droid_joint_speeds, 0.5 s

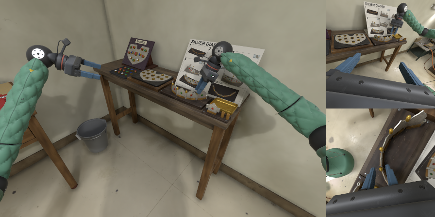R joints 70 35 -54 91 -91 98 -43, 857 -134 78, -3 38 -92, 100 7 -1, 29. L joints 40 44 -5 104 -79 81 -36, 790 348 194, 34 -85 -39, -93 -35 -4, 110. Torso joints 493. Camera 151 7 449, 82 5 -58, 6 -100 0

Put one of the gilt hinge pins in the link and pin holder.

[-0.02, 0.01, -0.01, 0.01, -0.01, -0.02, -0.01, 0.74, 0.00, 0.00, 0.00, 0.00, 0.00, 0.00, 0.00, 0.00, 0.000]
